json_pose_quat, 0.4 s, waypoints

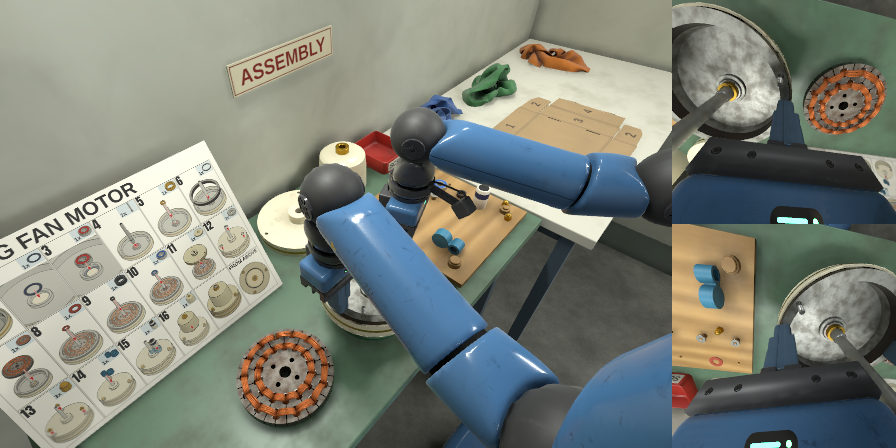R 452 -34 96, 0 1 -100, -34 94 1, 0. L 452 132 96, 0 -1 -100, 0 100 -1, 0. Base. Camera 198 373 618, 51 -49 -71, -72 -70 -3
{"right": {"position": [0.452, -0.034, 0.096], "rotation": [0.001, -0.174, 0.985, 0.004], "gripper": 0.000}, "left": {"position": [0.452, 0.132, 0.096], "rotation": [0.002, 0.001, 1.000, -0.004], "gripper": 0.000}, "base": [0.000, 0.000, 0.000]}

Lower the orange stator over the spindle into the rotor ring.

{"right": {"position": [0.450, -0.054, 0.128], "rotation": [0.022, -0.174, 0.984, 0.004]}, "left": {"position": [0.452, 0.145, 0.113], "rotation": [0.047, 0.035, 0.998, -0.004], "gripper": 0.034}}
